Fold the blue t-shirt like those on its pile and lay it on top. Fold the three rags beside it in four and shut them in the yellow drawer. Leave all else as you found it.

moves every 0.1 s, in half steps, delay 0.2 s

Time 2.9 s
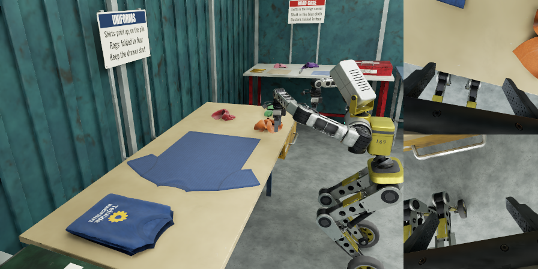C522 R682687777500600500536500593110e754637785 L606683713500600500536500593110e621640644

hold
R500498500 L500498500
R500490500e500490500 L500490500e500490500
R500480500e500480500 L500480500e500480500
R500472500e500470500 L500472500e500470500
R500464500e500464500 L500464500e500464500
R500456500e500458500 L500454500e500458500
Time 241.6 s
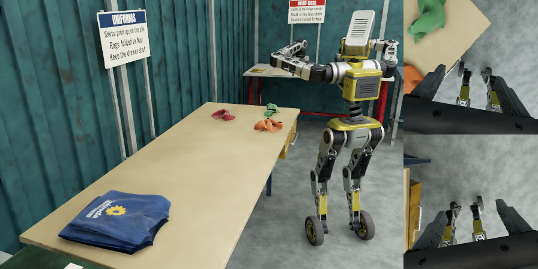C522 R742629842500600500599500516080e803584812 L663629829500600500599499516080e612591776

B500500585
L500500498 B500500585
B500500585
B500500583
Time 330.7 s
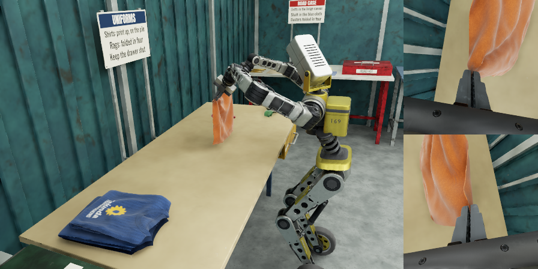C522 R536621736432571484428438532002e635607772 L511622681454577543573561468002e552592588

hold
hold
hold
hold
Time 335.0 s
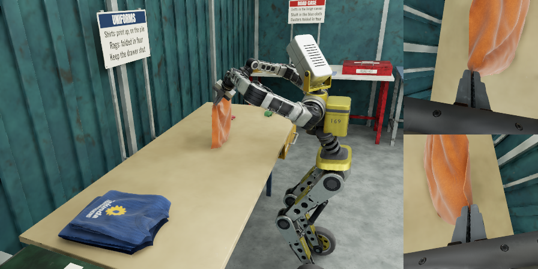C522 R535631736434573483426441533002e635612773 L510631681454579540574559467002e550595589

R521534492497500492500 L521534490497500492500
R521534490497500490500e511506505 L521536490495500490500
R525532489495500490500e513502505 L525532487495500490500
R531528487495500490500 L531528487495500490500
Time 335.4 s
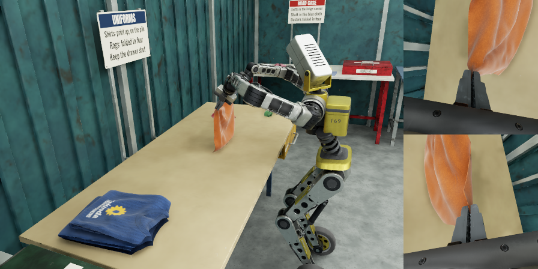C522 R538639735438576481423446534002e637614774 L514638680458583538576555466002e550596588

R533526487497500490500 L533526487495500488500
R531528485497500488500 L531528487495500488500
R531528485495500488500 L531528485497500488500
R533528487495500488500 L531528485497500490500
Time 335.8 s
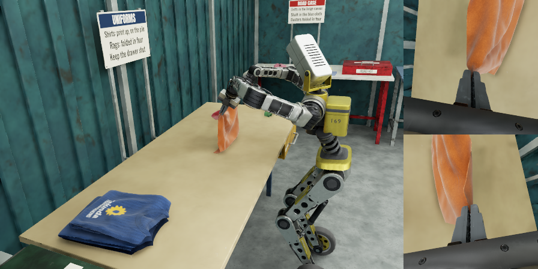C522 R545645732444580479420453536002e639615775 L520645677464587534580547464002e550598586

R533528487495500490500 L533526487495500490500
R531528487495500490500 L533528487495500488500e502500496
R531526487495500488500 L531528485495500488500
R533526485497498488500 L531526485495500490500
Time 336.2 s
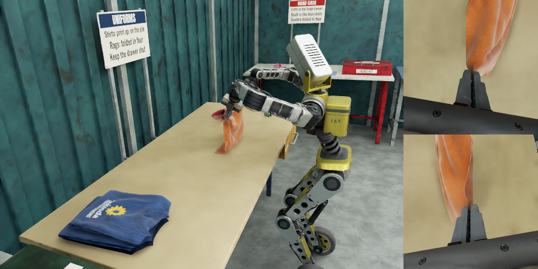C522 R551651729450583476416460538002e642617776 L527651674471590532584540463002e550599584

R535524484495498488500 L535524484495500488500
R537522484495500488500 L539522484495500486500
R539520484495500486500 L539522484495500486500
R538522482495500486500e512498503 L539522484495500486500
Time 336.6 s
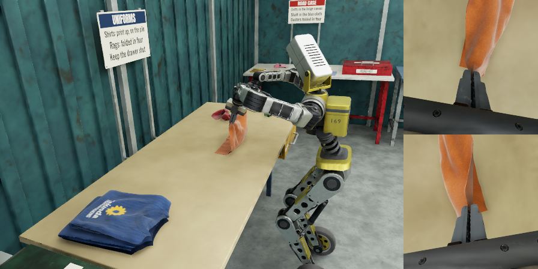C522 R559656726457586472413469539002e644618777 L534656670479593528587532461002e550600583

R537522484495500486500 L537520484493500487500
R537520484495500488500 L538520482493500487500
R538520482495500486500 L539520484495500486500
R538520482495500486500 L539520484495500486500e501502494
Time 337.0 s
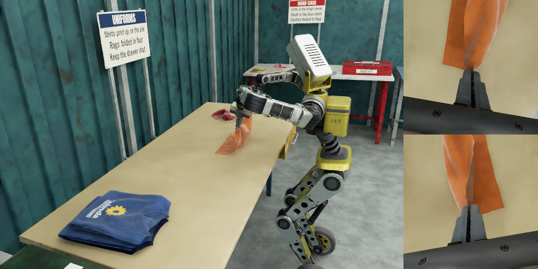C522 R567661722465589469411479540002e647619778 L542661667488596524589521460002e549602582

R539520484493500487500 L537520484495500486500e502500496
R537518486495500488500 L535520484495500488500
R523512490497500492500 L523512490497500492500
hold
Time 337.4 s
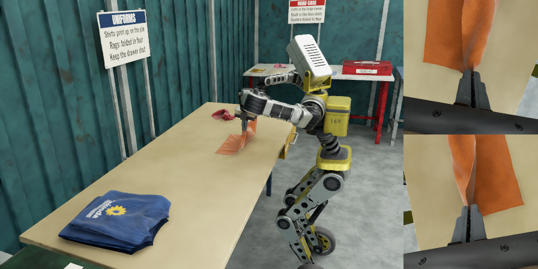C522 R575665719474590465409489541002e649621778 L550665663497598520591511460002e550603581

hold
hold
hold
hold
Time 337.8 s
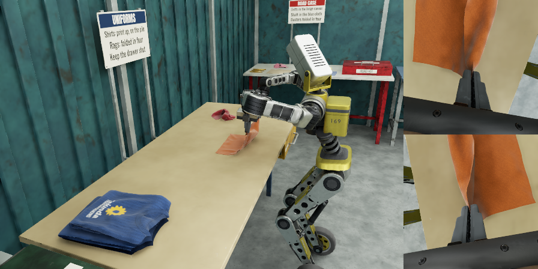C522 R577666717476590464409492541002e649621778 L552666662499598519591509460002e549603580

hold
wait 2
R481504508500500498500 L482508504496500500500
R463508516498498496500 L467514507494500499500
R454512519498498496500 L459518510494498497500
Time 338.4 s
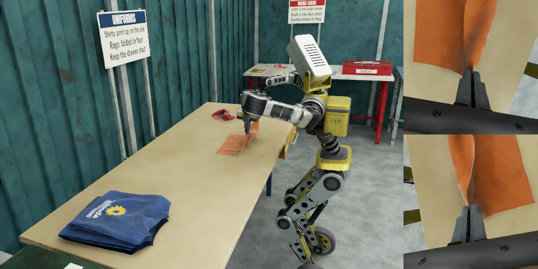C522 R577666718476590464409492541002e648621778 L552666662499598519591509460002e549603581

R456512518500500496500 L459518510496498496500
R460514518500500496500 L463518510496500498500
R462518518498500496500e473500493 L465520510496500498500
R461520516498500496500 L465520510494500499500
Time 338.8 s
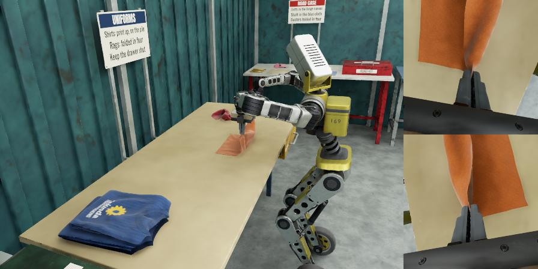C522 R567669722479591463409495540002e641622777 L543670665501599515591505460002e547606586

R459518516500500496500 L467522509494500497500
R461520516500500496500 L467520509496500496500
R464520518498500496500 L469520509496500498500
R467522515 L473522509e494508523
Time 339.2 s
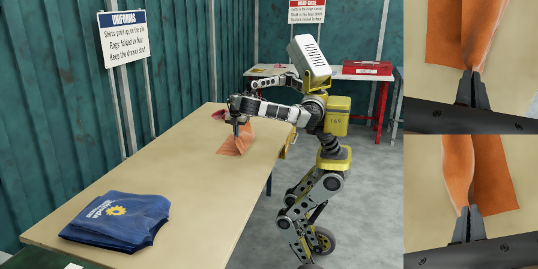C522 R559673725482591462408499540002e634623775 L536675667503599511591501460002e545609591

R471524511500500498500 L477524508496500500500e496504522
R475526511500500496500 L477524508
R475526511 L479524508498500502500
R475526511498502498500 L479524508496500502500
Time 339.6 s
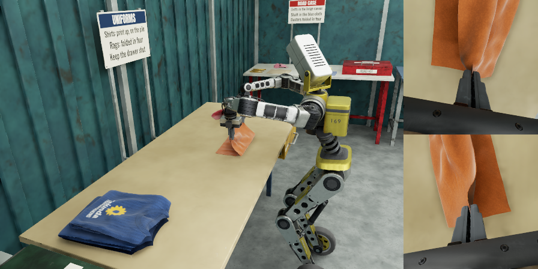C522 R552678728484591461408501540002e628626772 L530680669504600508591500459002e544610596

R475524511498502498500 L479524508496500502500
R475526511500500496500 L477526506
R477526510500500496500 L479526506498500502500
R481528508 L482528506496500502500
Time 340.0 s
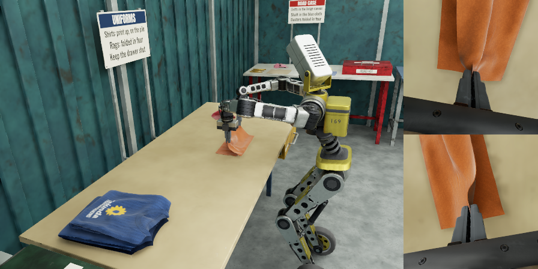C522 R546683731486590459409504540002e623629770 L525685671502600506591500459002e542614600

R483532510498500498500e481508488 L487530507494500503500
R483534508e479510486 L487532507
R485534508500500496500 L486534505496500500500
R486534505 L488534505496500502500
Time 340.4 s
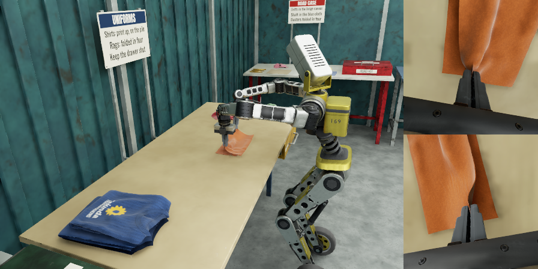C522 R542690733488590458409507540002e619632767 L522691672501600503591500459002e542617605

R486532505500500498500 L488532503496500502500
R490520505 L492518503
hold
hold
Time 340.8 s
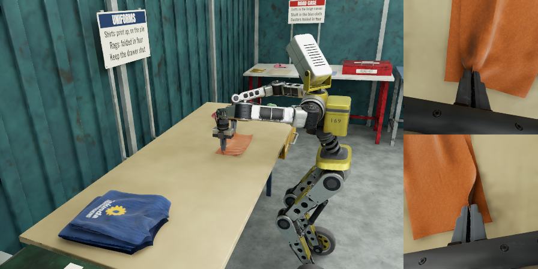C522 R539697734490590458409509540002e615635764 L519698673500600500591500459002e541620608

hold
R498502502 L490502501498500500500
R494504505500502498509 L482504504498498500510
R492504503 L482502506
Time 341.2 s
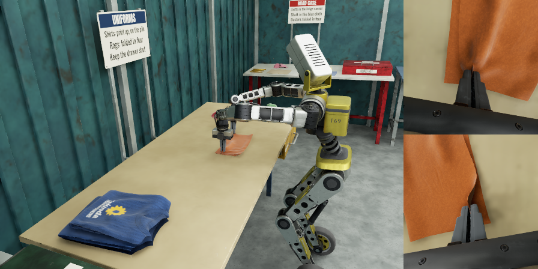C522 R539697734490590458409508540002e615635764 L518698673500600500591500459002e541620609

R490502503500500500521 L488500505500500498521
R490500505 L488500505
R489500507500500500512 L486502505500500500516
R487500507 L485500508
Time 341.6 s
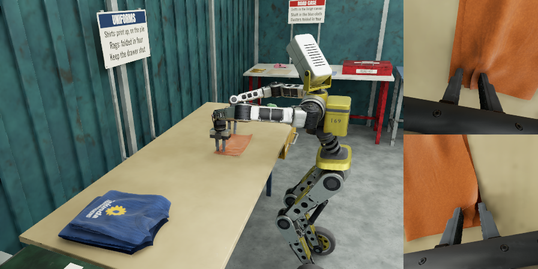C522 R537698735490590458409509540026e613636762 L515699674501600499592499460026e541622611

R489500507 L485498508
R493498507 L488498505
R497492506 L492494501
R499472508 L492474499e502482502
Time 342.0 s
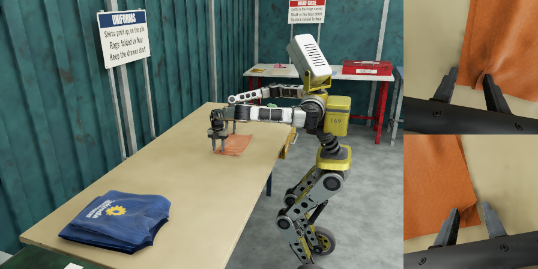C522 R535698737491590458409509540038e611636760 L512699676500600499592500460042e541623613

R505452512 L488454497
R519444512506500503500 L496446498500500504500
R533446511513500505500e542458536 L504448498502500504500
R541450508515500507500e548454535 L508450497503500506500
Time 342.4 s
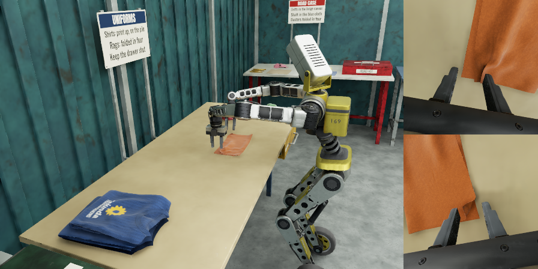C522 R536689739489591460409507541038e614632763 L511691675499600500592501460042e542618613

R539450508515500507500 L508452497503500506500
R539450508515500505500 L510452497502500504500
R539448508515500505500 L508450497502500504500e506468483
R541448508517500504500 L508452499503500506500e507466489
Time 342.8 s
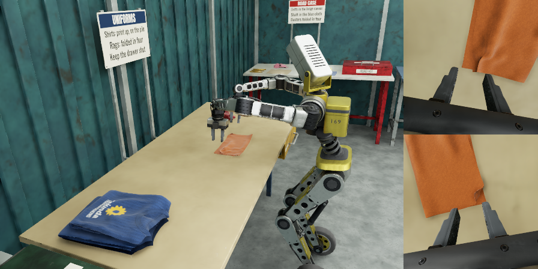C522 R545678741485594470409498541038e624624770 L512680675495600502592505460042e543613608

R537452508515500505500 L508456499503500506500
R522470504508500503500 L506472499
hold
hold
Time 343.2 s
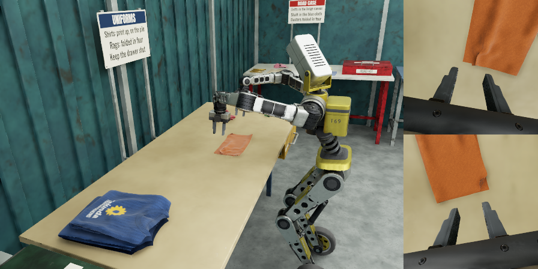C522 R552669742481596480409491541038e632618773 L514671674492600503591509460042e544607606

hold
R528502519502500500500
R556502539502500502503
R569502549502500502500 L500500500
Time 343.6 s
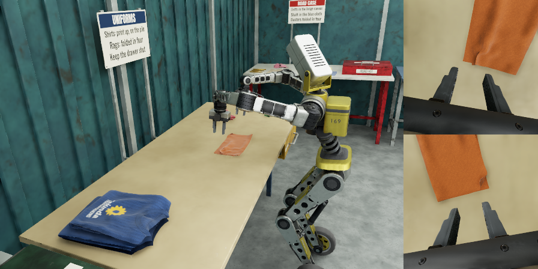C522 R554669743482596480409491541038e634618774 L514671674492600503591509460042e544607606

R567502548504500502500
R565504546
R567504546504500500500
R567504548504500500500
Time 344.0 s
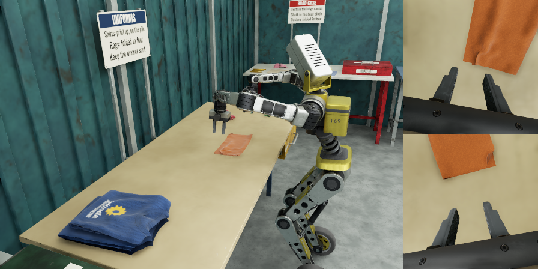C522 R569669754480596483409489541041e650620779 L514671674492600503591509460042e544607606

R567502548504500502500
R567502546504500502500
R567502546504500502503
R567504548504500500500
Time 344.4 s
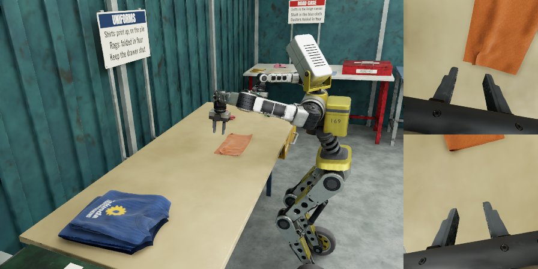C522 R584670764479597486410486540041e666624779 L514671674492600503591509460042e544607606

R567504548504500500500
R567504546
R567504546504500502500
R567504546504500502500
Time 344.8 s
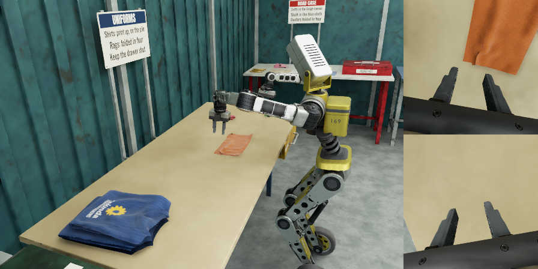C522 R598671774479597488410485540044e681627777 L514671674492600503591509460042e544607606

R567504544504500500500
R571510531502500502500e561520470
R576516517502500504500e568532461
R579518510502500504500e570528457
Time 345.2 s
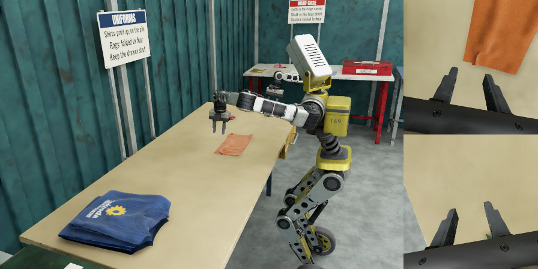C522 R613672782477597491410482540044e695631771 L514671674492600503591509460042e544607606

R577520508502500504500e569524451
R579522508502500504500e563524447
R579518508e561528444
R579518510500500504500
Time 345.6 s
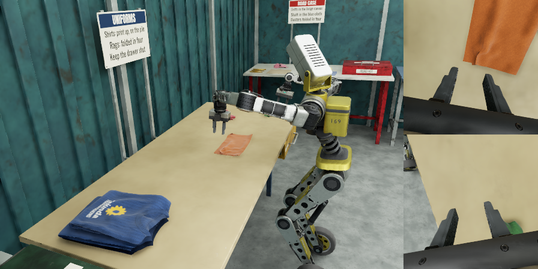C522 R630676784474596493410479539044e710637761 L514671674492600503591509460042e544607606

R577520510502500504500
R579520508502500504500
R579520508
R579520510502500504500e532520442
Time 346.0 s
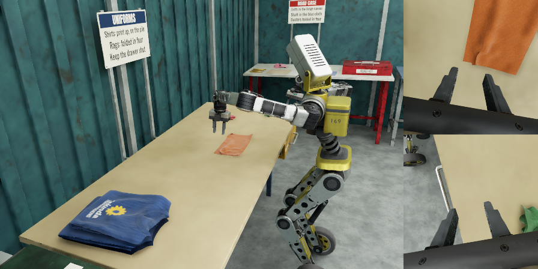C522 R647680786471595494411475539044e721641748 L514671674492600503591509460042e544607606

R579520510502500504500e528520443
R579518508502500504500e523516447
R573518509e520510454
R545512506500500502500
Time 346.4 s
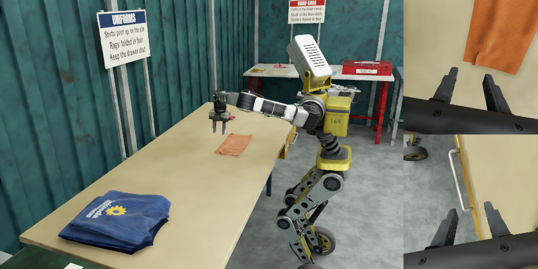C522 R665684788468595495412472538044e727645735 L514671674492600503591509460042e544607606

R516504502
hold
hold
R501528490505502508500
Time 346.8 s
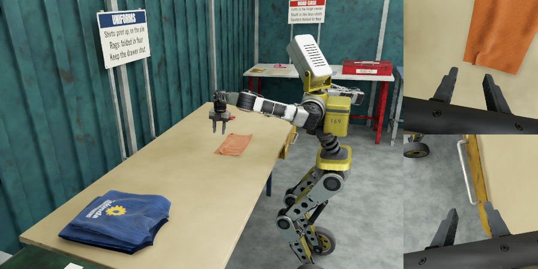C522 R671686789467594495412471538044e729646732 L514671674492600503591509460042e544607606

R502554482508500517500
R504558478508500521500e523480443
R504552480508500519500e529406465
R506550481508500519500e522386482
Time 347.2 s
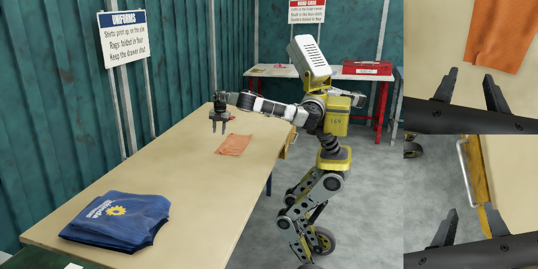C522 R671695786457590499416460537044e731647724 L514671674492600503591509460042e544607606

R506556481510502521500e508416495
R508562479510502521500e504456496
R510562477510502521500e504488496
R508550481508502517500e502502496
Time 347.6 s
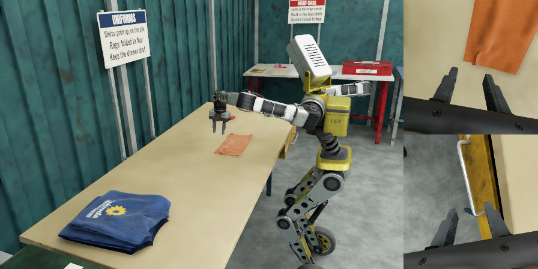C522 R672707781444583505423446534044e734629721 L514671674492600503591509460042e544607606

R505526491505500510500e500504500
hold
hold
R488512505502500502500
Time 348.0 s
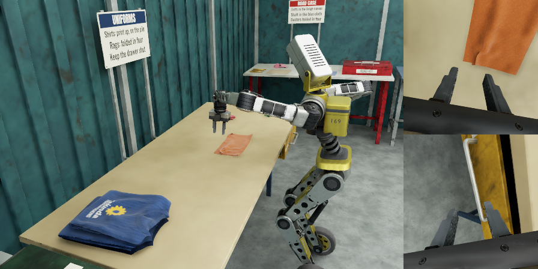C522 R673714779437577509428438532044e734629721 L514671674492600503591509460042e544607606

R479526508503500506496
R475532511503500508500
R475530511503500506495
R475530511505500506500
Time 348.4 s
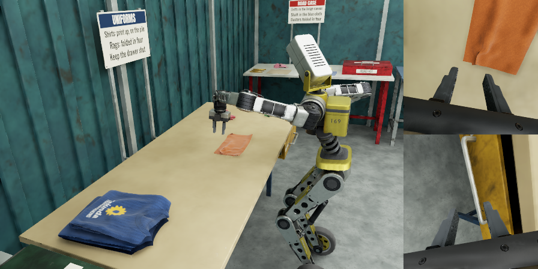C522 R670718780435575510430435531040e733635722 L514671674492600503591509460042e544607606

R475530511505498508497
R475530511503498508500
R475530511503500506500
R473530509502500504500
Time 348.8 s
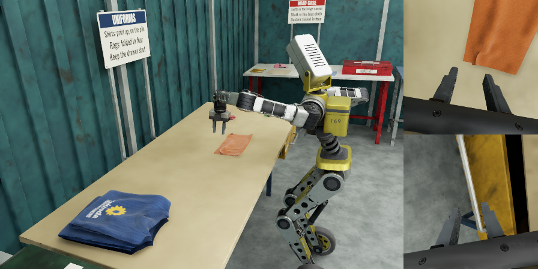C522 R664725783431571511434431529034e731644725 L514671674492600503591509460042e544607606

R471532507500500502495
R468532505
R470530505
R482518504e492506517
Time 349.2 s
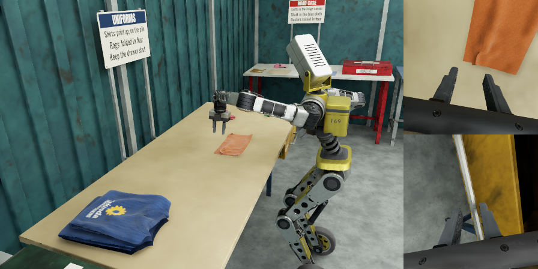C522 R658732784429570512435429528029e728651729 L514671674492600503591509460042e544607606

hold
hold
hold
R500500500502500500493
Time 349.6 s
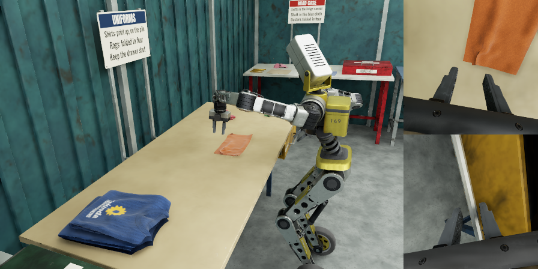C522 R656734785429570512435430529029e727652731 L514671674492600503591509460042e544607606

hold
R500500500500500500500
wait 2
R500500500500500500493
hold
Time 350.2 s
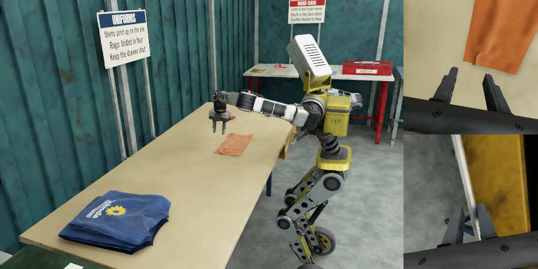C522 R656734785429570512435429528022e727652731 L514671674492600503591509460042e544607606

hold
R504504498500500498494
hold
hold
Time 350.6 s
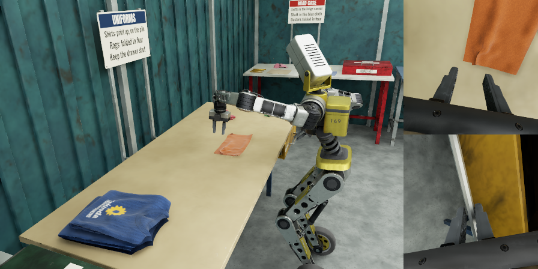C522 R655733785429569513436429528011e727652731 L514671674492600503591509460042e544607606

hold
R506506497500500498497
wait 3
R517508492498500496500
R527510487
R536512482497498494500
R542514480
R544514480495500492500
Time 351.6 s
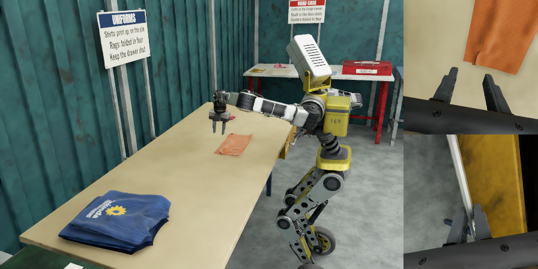C522 R656733784429569513436429528012e728652729 L514671674492600503591508460042e544607606

R546514479495500490500
R546514479
R548514479495498490500
R546514479495500486500
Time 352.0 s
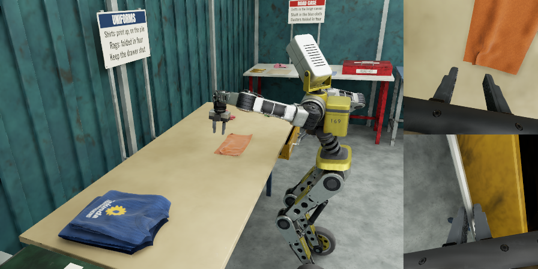C522 R663733781431571512434431529012e730650725 L514671674492600503591509460042e544607606

R546514479492500483500e509462505
R544514480492500483500e507460509
R544514480492500483500
R544514480492500481500
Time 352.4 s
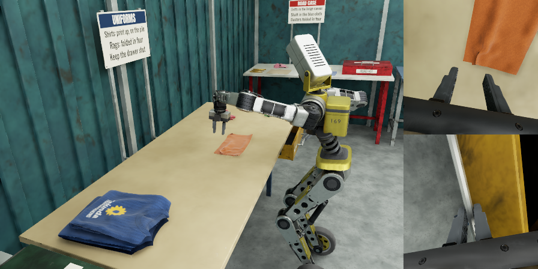C522 R670733778435576509430436531012e731644725 L514671674492600503591508460042e544607606

R546514479492500481500
R546514479492498483506
R544514480492498483500
R544514482492500481500
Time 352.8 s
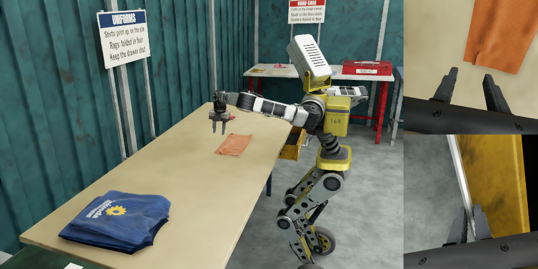C522 R676733776443582506424444534012e732638726 L514671674492600503591509460042e544607606

R544514482492500481500
R546514479492500481500
R544514482494500482500e496470517
R533514485495500486500
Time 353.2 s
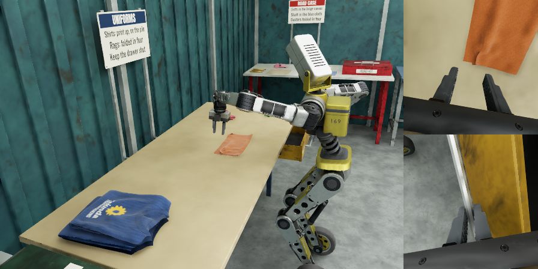C522 R682733773451587502419453536012e732632728 L514671674492600503591509460042e544607606

R521514490
hold
hold
R517514492
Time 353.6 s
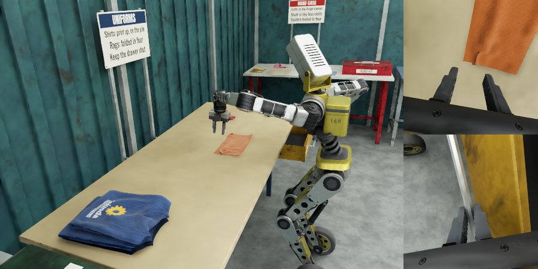C522 R685733771455589501417458537012e731629730 L514671674492600503591509460042e544607606

R521514490497498492500
R527514489
R527514489495500492500
R527514489495500490500
R527514489
